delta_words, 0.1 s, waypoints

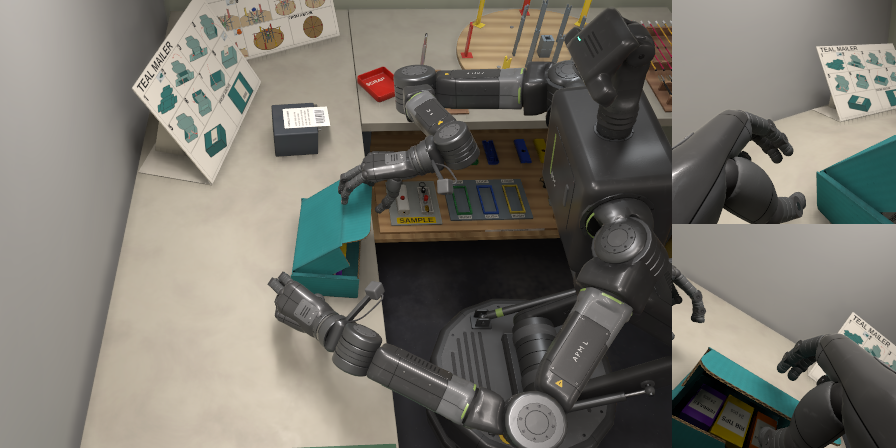R 76 979 922, -38 93 -5, -93 -37 6, 60, tips 15 9 124, 24 84 125, 6 84 126, -10 40 66, -21 39 59. L -52 1060 761, -15 68 72, 85 46 -26, 40, tips 15 -19 124, 24 -74 125, 6 -74 125, -10 -40 66, -21 -39 60. Base. Camera 1922, 2 75 66, 100 -2 0

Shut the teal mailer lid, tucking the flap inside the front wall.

R left 1 up 11 tipright 6 open 1t500500500i500500500m500500500r500500500l500500500 L right 10 near 2 tipaway 4 ccw 4 tipright 2 open 1t500500500i500500500m500499500r500500499l500500499 B500499500
